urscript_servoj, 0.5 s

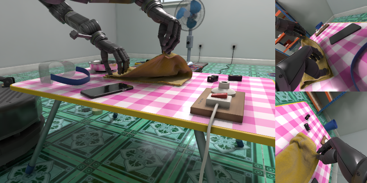R joints 78 9 -29 49 -12 -84 52, 751 -302 446, -20 -22 -96, 75 -67 0, 0, tips 17 37 125, 23 52 126, 4 51 125, -13 47 122, -27 49 109. L joints 75 1 -85 63 23 -25 31, 590 -178 356, 15 -20 -97, -58 77 -25, 40, tips 15 -19 124, 21 -74 125, 4 -74 125, -13 -75 122, -27 -77 109. Torso joints 18. Camera 479 -911 492, 25 92 -28, 96 -27 -1
servoj([1.3677, 0.1639, -0.5075, 0.8517, -0.2092, -1.4628, 0.9110]) # right
rq_move(255) # right
set_thumb([0.017, 0.037, 0.125]) # right
set_index([0.023, 0.052, 0.126]) # right
set_middle([0.004, 0.051, 0.125]) # right
set_ring([-0.013, 0.047, 0.122]) # right
set_little([-0.027, 0.049, 0.109]) # right
servoj([1.3027, 0.0207, -1.4915, 1.1060, 0.3956, -0.4372, 0.5486]) # left
rq_move(148) # left
set_thumb([0.015, -0.019, 0.124]) # left
set_index([0.021, -0.074, 0.125]) # left
set_middle([0.004, -0.074, 0.125]) # left
set_ring([-0.013, -0.075, 0.122]) # left
set_little([-0.027, -0.077, 0.109]) # left
set_torso([0.018])

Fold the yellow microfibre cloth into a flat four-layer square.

servoj([1.5644, -0.0095, -0.5839, 0.5033, -0.2652, -1.4144, 0.8670]) # right
set_thumb([0.019, 0.070, 0.108]) # right
set_index([0.019, 0.033, 0.117]) # right
set_middle([0.005, 0.042, 0.120]) # right
set_ring([-0.013, 0.046, 0.122]) # right
servoj([1.3013, 0.0205, -1.4912, 1.1040, 0.3939, -0.4344, 0.5484]) # left
rq_move(169) # left
set_thumb([0.016, -0.026, 0.124]) # left
set_index([0.021, -0.070, 0.125]) # left
set_middle([0.004, -0.072, 0.125]) # left
set_ring([-0.013, -0.069, 0.122]) # left
set_little([-0.027, -0.071, 0.109]) # left
